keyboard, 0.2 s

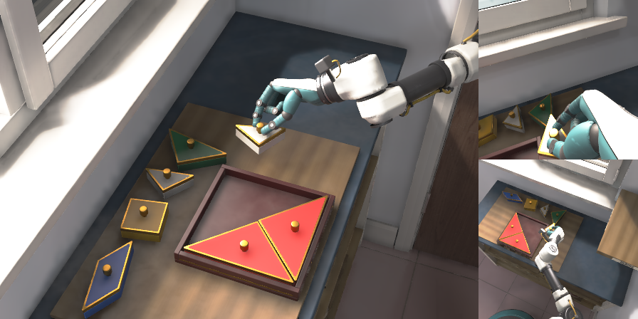R 46 949 1002, -59 67 -44, -60 -1 80, 3, tips 15 34 124, 16 59 125, 7 44 63, -10 41 57, -22 41 51. Base. Camera 1084, 0 72 69, 100 0 0

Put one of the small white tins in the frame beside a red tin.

> d23 f1 s34 e5 x3
